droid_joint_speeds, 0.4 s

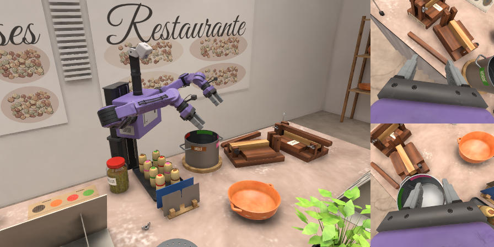R joints 137 62 64 122 60 76 34, 542 -208 265, 70 10 -70, 14 -99 0, 50. L joints 124 64 79 121 54 84 29, 544 209 268, 70 -10 -71, -14 -99 0, 70. Torso joints 633. Base. Camera 889 -1373 752, -33 87 -37, 94 34 -3

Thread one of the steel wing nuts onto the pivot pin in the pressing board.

[0.07, -0.06, -0.06, -0.29, 0.04, 0.21, -0.09, 0.47, 0.00, 0.00, 0.00, 0.00, 0.00, 0.00, 0.00, 0.26, 0.000, 0.000, 0.000, 0.000]
